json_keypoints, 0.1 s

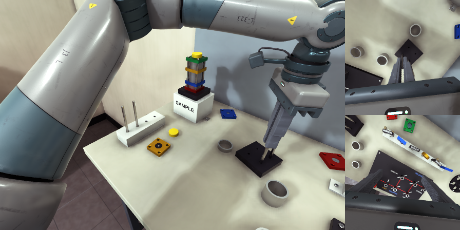R 364 -374 239, 0 0 -100, 0 -100 0, 128. L 511 -73 105, 0 0 -100, 97 23 0, 7. Base. Head 23 35. Camera 134 33 396, 76 32 -57, 39 -92 0
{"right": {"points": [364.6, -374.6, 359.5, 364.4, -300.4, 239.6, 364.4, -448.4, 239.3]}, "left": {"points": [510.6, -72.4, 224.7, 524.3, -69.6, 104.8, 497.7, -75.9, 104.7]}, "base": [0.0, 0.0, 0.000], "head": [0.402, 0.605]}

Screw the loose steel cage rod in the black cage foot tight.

{"right": {"points": [365.0, -374.5, 359.4, 364.7, -300.4, 239.4, 364.8, -448.4, 239.3]}, "left": {"points": [511.5, -72.5, 220.8, 521.6, -74.3, 100.8, 501.7, -71.4, 100.8]}, "base": [0.1, -0.1, 0.000]}
